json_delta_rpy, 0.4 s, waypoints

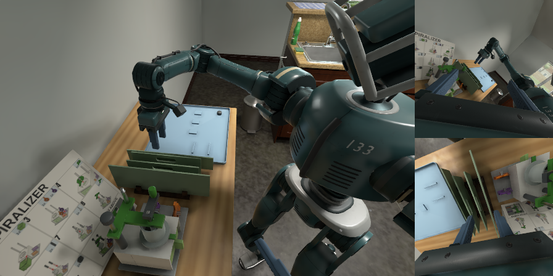R 443 -308 273, 2 1 -100, 64 77 2, 44. L 483 135 423, -7 -99 -10, -91 2 42, 110. Base. Camera 537 190 715, -35 -66 -66, -89 46 1

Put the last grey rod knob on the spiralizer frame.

{"right": {"position": {"x": -88.9, "y": -75.2, "z": -41.6}, "rotation": {"roll": -0.4, "pitch": 0.6, "yaw": 25.1}}, "left": {"position": {"x": 0.0, "y": -0.2, "z": 0.0}}, "base": {"forward": -0.7, "left": -0.2, "turn_left": 0.0}}
